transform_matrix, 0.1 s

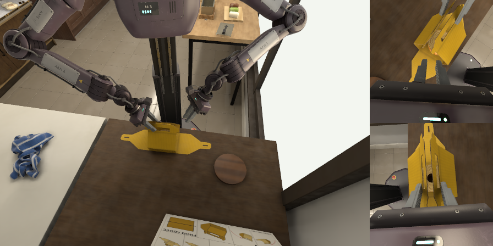R 308 -81 146, 12 48 -87, 97 -25 0, 39. L 314 70 177, 18 -53 -83, -97 -24 -6, 18. Base. Camera 803 -3 833, -57 7 -82, 13 99 -1
right matrix: 0.214 0.969 0.125 0.308 0.841 -0.248 0.481 -0.081 0.497 0.002 -0.868 0.146; gripper: 0.039
left matrix: 0.170 -0.968 0.184 0.314 -0.811 -0.243 -0.533 0.070 0.560 -0.058 -0.826 0.177; gripper: 0.018
base: 0.000 0.000 0.000

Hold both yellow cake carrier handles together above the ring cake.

right matrix: 0.214 0.969 0.125 0.308 0.841 -0.248 0.481 -0.082 0.497 0.002 -0.868 0.144; gripper: 0.029
left matrix: 0.290 -0.918 0.271 0.313 -0.761 -0.393 -0.516 0.086 0.580 -0.057 -0.812 0.162
